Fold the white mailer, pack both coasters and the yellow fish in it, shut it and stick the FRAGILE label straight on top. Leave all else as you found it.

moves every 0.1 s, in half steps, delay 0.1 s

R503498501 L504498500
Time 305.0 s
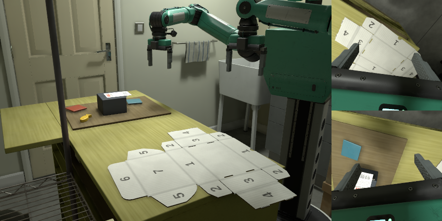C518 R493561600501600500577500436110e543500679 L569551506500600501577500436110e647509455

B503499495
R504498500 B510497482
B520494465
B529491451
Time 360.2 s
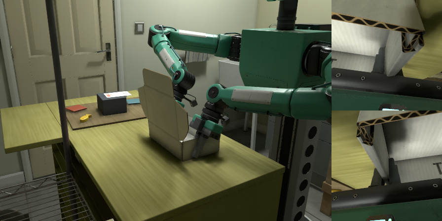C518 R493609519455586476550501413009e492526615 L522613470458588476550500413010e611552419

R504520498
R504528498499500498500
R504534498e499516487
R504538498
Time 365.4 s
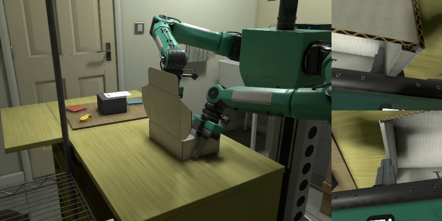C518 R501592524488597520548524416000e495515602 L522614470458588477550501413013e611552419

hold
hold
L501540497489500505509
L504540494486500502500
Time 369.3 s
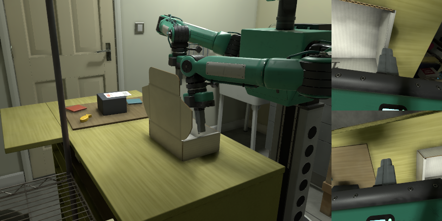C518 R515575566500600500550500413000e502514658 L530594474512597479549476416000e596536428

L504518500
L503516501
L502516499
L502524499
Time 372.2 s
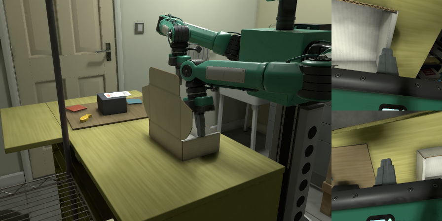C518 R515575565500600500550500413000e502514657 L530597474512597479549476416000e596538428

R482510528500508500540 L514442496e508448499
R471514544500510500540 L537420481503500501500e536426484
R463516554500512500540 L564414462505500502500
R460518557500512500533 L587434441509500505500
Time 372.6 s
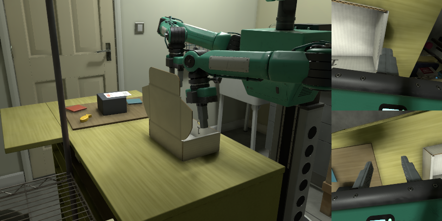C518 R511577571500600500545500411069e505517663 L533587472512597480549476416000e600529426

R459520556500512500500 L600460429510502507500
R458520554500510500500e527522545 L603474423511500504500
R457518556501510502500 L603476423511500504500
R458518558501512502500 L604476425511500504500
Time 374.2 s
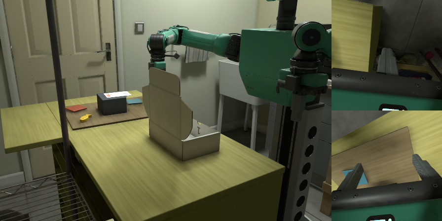C518 R491586596500600500528500404102e517529685 L587568433500600500549500413000e675533413

L501498502
L502498504
L502498504
hold
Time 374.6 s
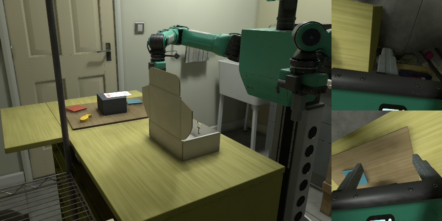C518 R491586596500600500528500404102e517529685 L587568433500600500549500413000e675533413

hold
B500499500
B503492500
B507479501
B512464502
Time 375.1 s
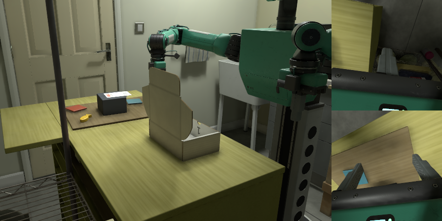C518 R491585596500600500527500404102e516529686 L586568434500600500549500413000e674533413

B515453502
B517447502
B518445502
B517448502
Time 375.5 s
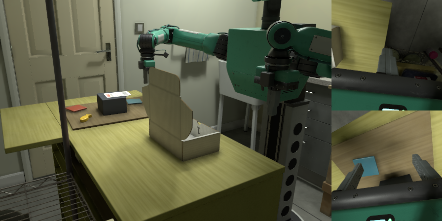C518 R476586609501600500528500404102e502529698 L572568447500600500550500413000e660533426

B514457502
B510469501
B505483500
hold
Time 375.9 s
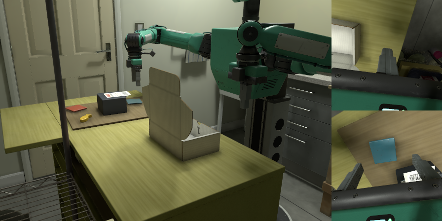C518 R461586622501600500529499404102e486529711 L558568460500600500550500414000e647533440

hold
hold
hold
hold
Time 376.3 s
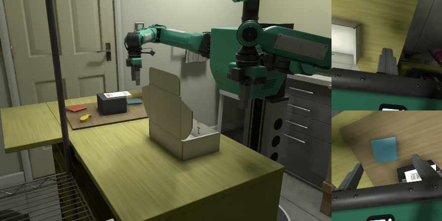C518 R461585621500600500529500404102e485529712 L558568460500600500550500414000e647533441

hold
hold
hold
hold
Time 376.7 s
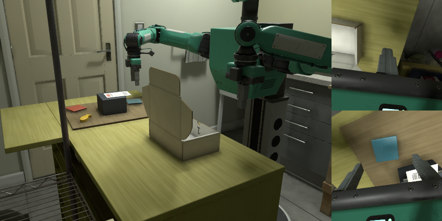C518 R460586622501600500528500404102e485529712 L557568461500600500550500414000e646533441

hold
R491546504
R481594506500502500500
R485618507
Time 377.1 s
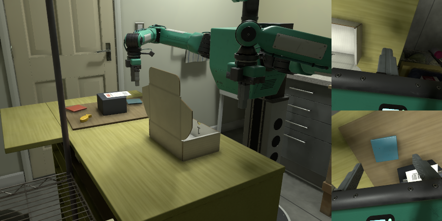C518 R460589622500600500529500404102e485530712 L558568461500600500550500414000e646533441

R495610502e486520484
R501574502
R503532501499500503467
R504508500
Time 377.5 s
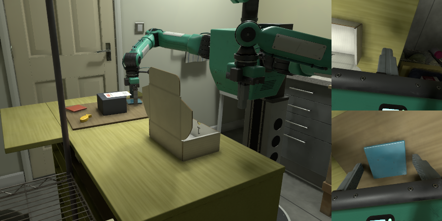C518 R457611623501600500528500404102e483535710 L557568461500600500550500414000e646534441

hold
hold
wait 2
R501498502500500500504
hold
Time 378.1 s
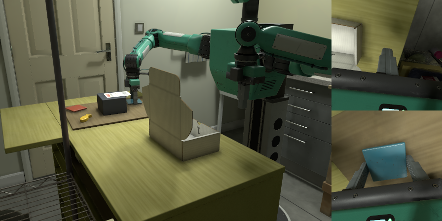C518 R458612623500600500528500404076e483535710 L557568461500600500550500414000e646534441

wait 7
R503468501
R503434501
R506400493500498500500
R513384479
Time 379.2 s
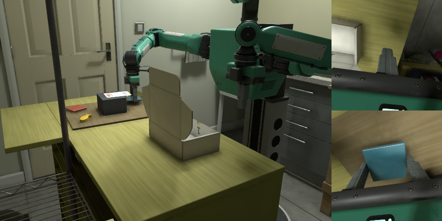C518 R458606623500600500528500404077e484534711 L557568461500600500550500414000e646534441

R527396444500494500500e474456461
R542424413500492500500e455448430
R550458392500492500500e446450408
R554482381500492500500e443458392
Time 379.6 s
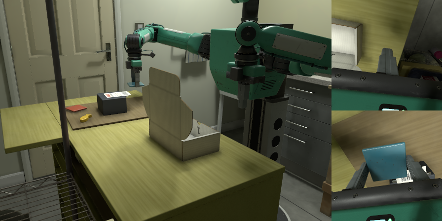C518 R463585612500600500531500405077e479526703 L557568461500600500550500414000e646534441

R558494380500492500500e446462380
R558496380500492500500e452468374
R558498380497490499500e462472372
R558498380497490499500e471478366
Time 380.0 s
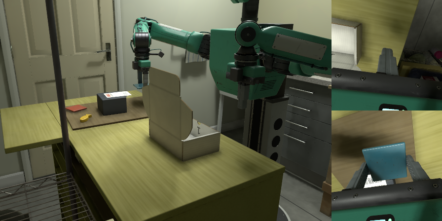C518 R474583587500600501537501407077e468517679 L557568461500600500550500414000e646534441

R556496381498492501500e481480364
R556496381498492501500e489486363
R558498380497492499500e498494363
R559500382497492499500e507496365
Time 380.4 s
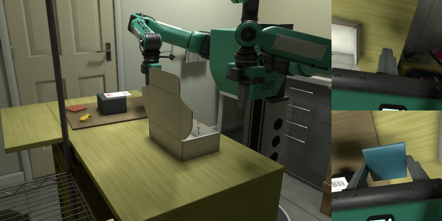C518 R486583561500600501543501410077e464512650 L557568460500600500550500414000e646534441

R559502383498492501500e516500366
R559500383498492501500e524504369
R559500383498494501500e532506372
R559502382497496499500e541508376
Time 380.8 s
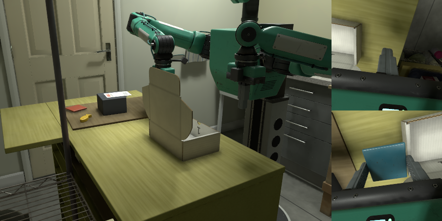C518 R499583536500600501548501412077e468511622 L558568460500600500550500414000e646534441

R559502383e549512379
R558502384e557516382
R556510385498500501500
R555520392
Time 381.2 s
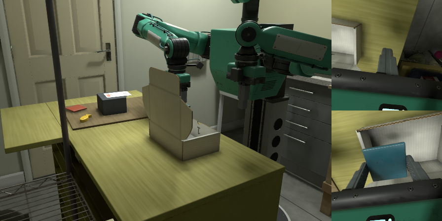C518 R512584510501600501550500413077e478513596 L558568460500600500550500414000e646534441

R544528417
R526528446
R509518476
hold
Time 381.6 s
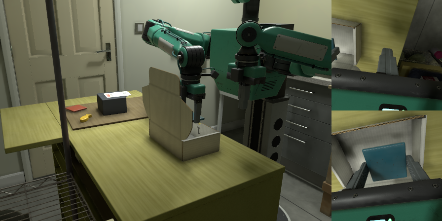C518 R522589492500600501550501413077e489520578 L558568460500600500550500414000e646534441

hold
hold
hold
hold
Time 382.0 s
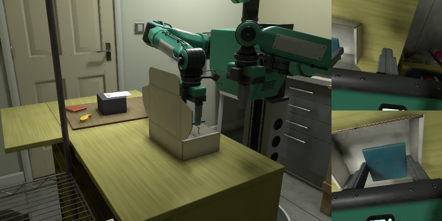C518 R522590491500600500550500413077e490520578 L557568461500600500550500414000e646534441

hold
R500498504
hold
hold
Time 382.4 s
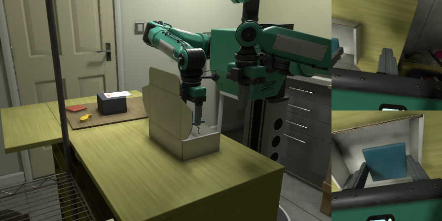C518 R522590491500600500550500413077e490520578 L558568460500600500550500414000e646534441

hold
R502540504e503516492
R500584504
R502604504
R499594503
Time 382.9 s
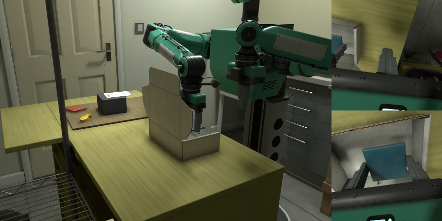C518 R522599491500600500550500413077e490524577 L558568460500600500550500414000e646534441

R499564503
R502528504498500501514
R502506504
Re505496496
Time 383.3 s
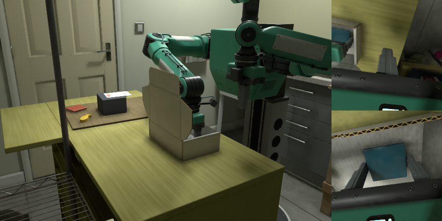C518 R522614491500600500550500413090e489533575 L557568460500600500550500414000e646534441

hold
hold
hold
R501466502
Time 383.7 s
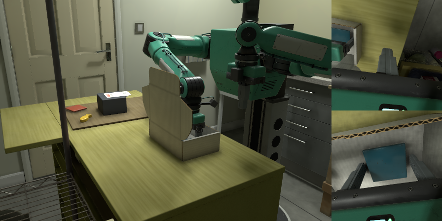C518 R522614491500600500550500413091e490532575 L558568460500600500550500414000e646534441

R502432504
R498398510
R494380520e493436523
R478388549e477434546
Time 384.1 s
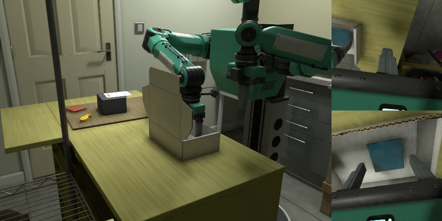C518 R521602492500600500550500413091e489526577 L558568460500600500550500414000e646534441

R462414581e456446572
R447450607e441466594
R440478619e438480607
R439496624502500499500e441492612
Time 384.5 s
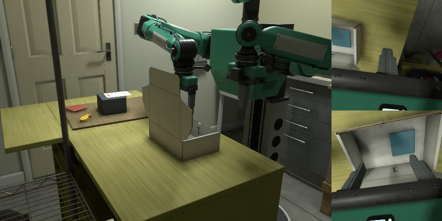C518 R514583506500600499550499413091e480513593 L558568460500600500550500414000e646534441

R439500624502500499517e448494618
R440502626502498499500e456500621
R438502626502494499500e464504624
R431500621502492499500
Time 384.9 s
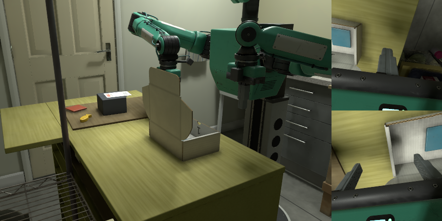C518 R501583531500600499550499414108e469511618 L558568460500600500550500414000e646534441

R422500614503492501500
R408504603503492501500
R395504589502492499500e494520604
R385504571500490500500e499518586
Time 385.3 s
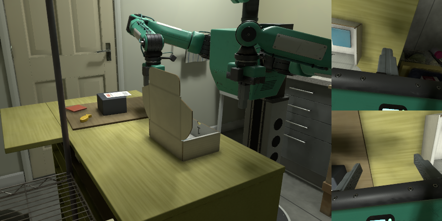C518 R484583555500600500555500417108e464514645 L558568461500600500550500414000e646534441

R379504559501490502500e500520564
R376504556501492502500e501522550
R375504554500492500500e501522541
R375504554500492500500e501522530
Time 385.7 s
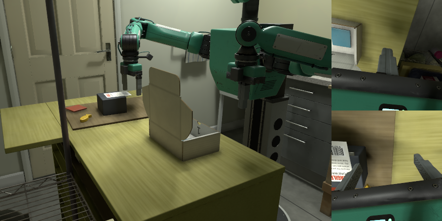C518 R459584568500600500561500421108e464518661 L558568460500600500550500414000e646534441

R377504553501492502500e499518518
R377504553501492502500e498514505
R377504553501492502500
R375504554501492502500
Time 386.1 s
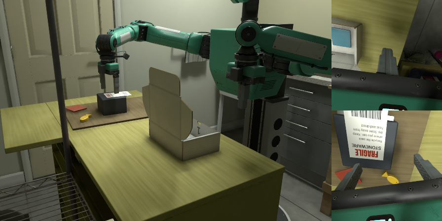C518 R432585579501600500566499425108e464522666 L557568461500600500550500414000e646534441

R374502552501490502500
R376504551501490502500e490516463
R382504549501492502500e489516452
R405502538502492504500e491514451
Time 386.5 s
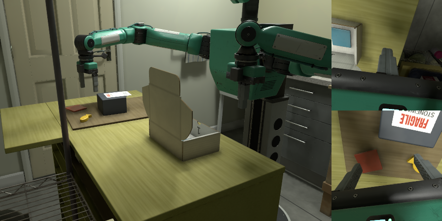C518 R405586590501600500571499429108e462526663 L557568461500600500550500414000e646534441

R435502527501492502500e494512457
R469498514
R491498504499498503500
hold
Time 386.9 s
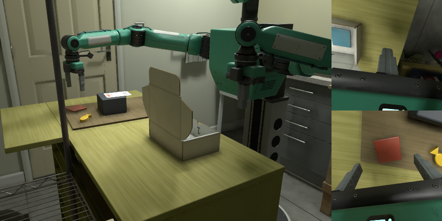C518 R390587596501600500574499433108e461528656 L557568461500600500550500414000e646534441

hold
hold
hold
R502498499
R504498498
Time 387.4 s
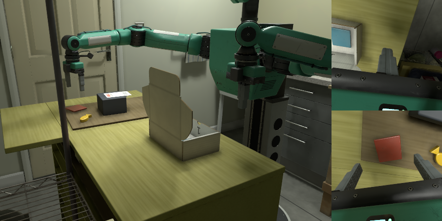C518 R390587596500600500575500433108e461528656 L557568461500600500550500414000e646534441

hold
hold
hold
R498542495500500500493
R493588485500502500500
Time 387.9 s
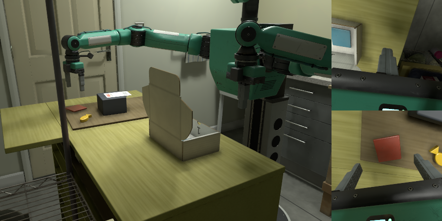C518 R390587595500600500575500433108e461528656 L557568461500600500550500414000e646534441

R496614486
R500606496e495550480
R503570503
R502530504500500500468
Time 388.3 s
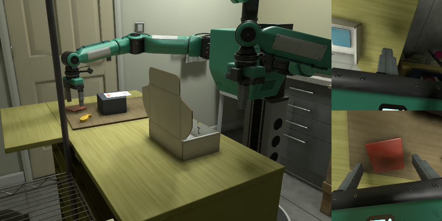C518 R389608593501600500574500433101e460538652 L557568460500600500550500414000e646534441

R501506502
hold
hold
hold
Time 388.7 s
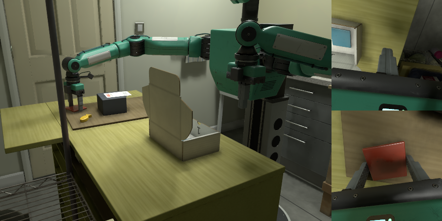C518 R389612593501600500574500433076e460540651 L558568461500600500550500414000e646534441

R503500501
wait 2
R503470501
R504436500
R512396497e505448506
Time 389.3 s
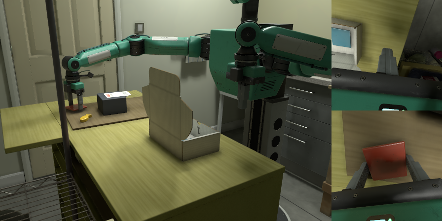C518 R389609593501600500574500433076e460539652 L557568461500600500550500414000e646535441

R528380494500502500500
R562394481500506500500
R594426466500508500500
R615460457500508500500e509472535
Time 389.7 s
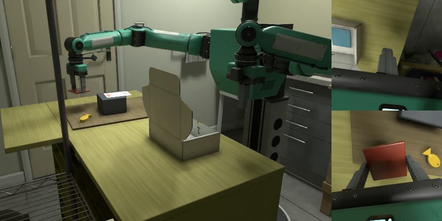C518 R398587590500600500572500431076e461528657 L558568461500600500550500414000e646534441

R624484453499508498500e510476526
R628496453499510498500
R630498453499510498500
R630498453499510498500
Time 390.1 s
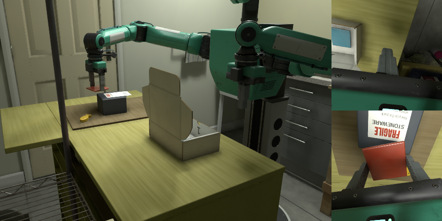C518 R423583580499600500567501426076e463522664 L557568461500600500550500414000e646534441

R630500453499510498500e500486485
R629498451499508498500e499480474
R631496450499508498500e498482466
R632498452499510498500e497486460
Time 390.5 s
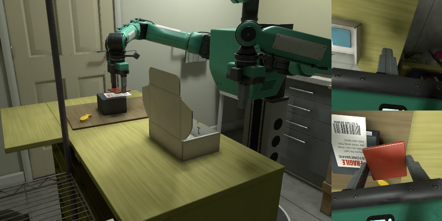C518 R450583570499600500562501422076e464519663 L557568461500600500550500414000e646534441

R629500451499510498500e497486449
R627498445499510498500e498484433
R623498438499510498500e501480419
R611498426499508498500e504482402
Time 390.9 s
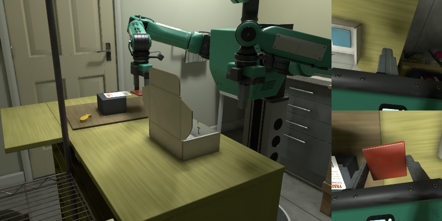C518 R477583559500600500556501417076e464515652 L557568461500600500550500414000e646534441

R600500409499508498500e509488384
R585502396499508498500e517494372
R572500387498508501500e525498370
R564498384e534504371
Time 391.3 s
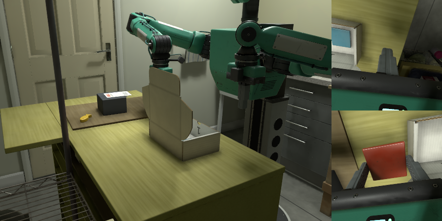C518 R497583539500600501551501414076e466512629 L558568460500600500550500414000e646534441

R561500383e542508374
R560500381e550512377
R560502381e558516380
R559512383e564526384
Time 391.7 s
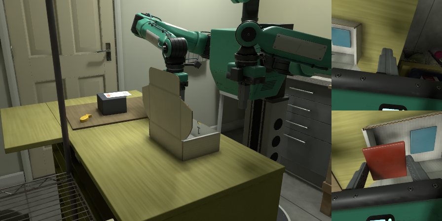C518 R510584513500600501550501413076e475512602 L558568460500600500550500414000e646534441

R556520390e568530393
R543526415e557532417
R528528446e539532445
R512516477e519520474
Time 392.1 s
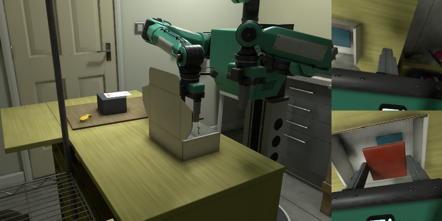C518 R521589492500600501550501413076e488518580 L558569460500600500550500414000e646534441

Re507508490
R499496503
hold
hold
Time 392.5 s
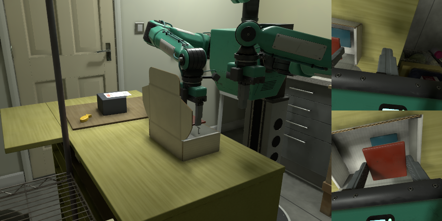C518 R522590490500600500550500413076e490520577 L557568461500600500550500414000e646534441

hold
R498498505
hold
hold
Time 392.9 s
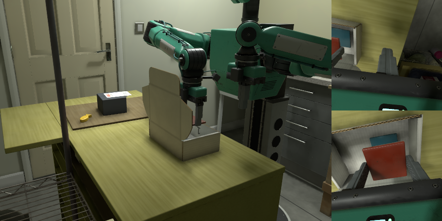C518 R522590490500600500550500413076e490520577 L558568460500600500550500414000e646534441

hold
hold
R502534504
R502572504e500540489
R502592504e501550487
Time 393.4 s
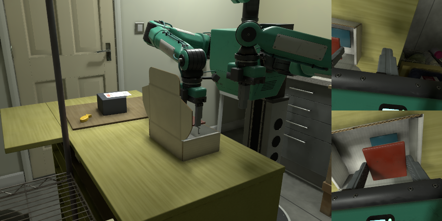C518 R522593491500600500550500413076e490521577 L558568460500600500550500414000e646534441

R499584503e501548488
R500556504e502536490
R502526504500500500514e504518494
R502506504
